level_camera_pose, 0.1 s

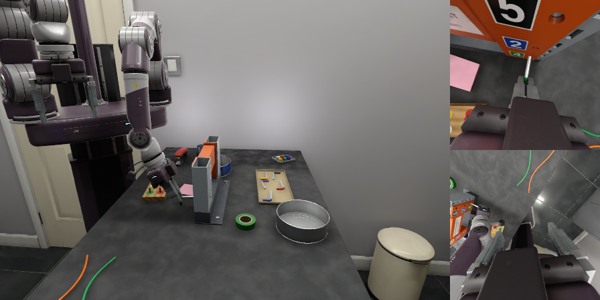R -365 132 603, 0 100 0, -83 0 -57, 94. L -156 431 725, 44 90 -5, -11 -1 -99, 7. Base. Camera 501, 0 35 94, 100 1 0
R409533401500600500417500443094 L461608431544590495489499401007 B500500500

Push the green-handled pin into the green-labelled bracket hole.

L461608431544590495489499401032
